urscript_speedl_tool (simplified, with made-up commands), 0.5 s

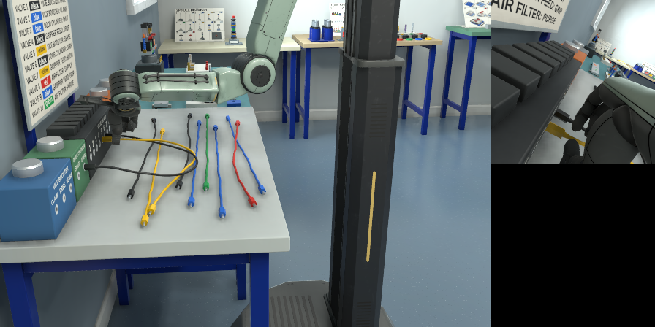R -373 451 1437, -21 95 23, -6 -24 97, 6, tips 22 38 129, 24 74 131, 8 52 89, -13 48 80. Base. Camera 1357, 0 35 94, 100 1 0

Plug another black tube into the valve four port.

speedl(in_tool([-0.030, -0.068, -0.087, 0.19, 0.14, -0.50]), a=5)
rq_move(231)
set_thumb([0.000, -0.007, 0.000])
set_index([0.000, 0.008, 0.000])
set_middle([0.000, 0.000, 0.000])
set_ring([0.000, 0.000, 0.000])
set_base([0.000, 0.000, 0.000])
